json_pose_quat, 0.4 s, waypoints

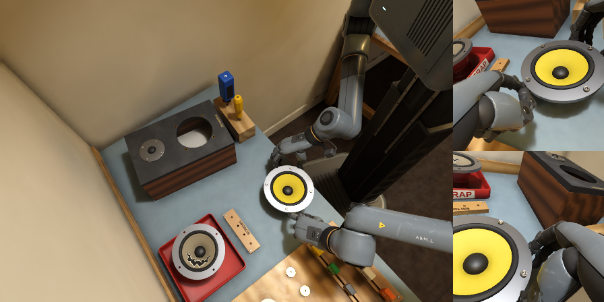R 358 53 67, 13 28 -95, 89 -45 -1, 45, tips 13 17 123, 27 80 125, 6 76 125, -15 76 121. L 362 246 73, -28 -25 -93, -86 50 13, 0, tips 35 -77 95, 29 -106 122, 6 -40 64, -13 -38 59. Base. Camera 583 409 928, -5 -48 -87, -97 25 -9
{"right": {"position": [0.358, 0.053, 0.067], "rotation": [0.087, -0.842, -0.515, -0.132], "gripper": 0.045, "thumb": [0.013, 0.017, 0.123], "index": [0.027, 0.080, 0.125], "middle": [0.006, 0.076, 0.125], "ring": [-0.015, 0.076, 0.121]}, "left": {"position": [0.362, 0.246, 0.073], "rotation": [0.187, 0.499, -0.845, 0.035], "gripper": 0.000, "thumb": [0.035, -0.077, 0.095], "index": [0.029, -0.106, 0.122], "middle": [0.006, -0.040, 0.064], "ring": [-0.013, -0.038, 0.059]}, "base": [0.000, 0.000, 0.000]}

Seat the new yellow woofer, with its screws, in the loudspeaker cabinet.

{"right": {"position": [0.359, 0.064, 0.086], "rotation": [0.092, -0.839, -0.519, -0.139], "gripper": 0.028, "thumb": [0.017, 0.027, 0.123], "index": [0.027, 0.075, 0.124], "middle": [0.006, 0.073, 0.124], "ring": [-0.015, 0.072, 0.121]}, "left": {"position": [0.356, 0.234, 0.087], "rotation": [0.192, 0.487, -0.851, 0.037], "thumb": [0.035, -0.078, 0.094], "index": [0.030, -0.112, 0.120]}}
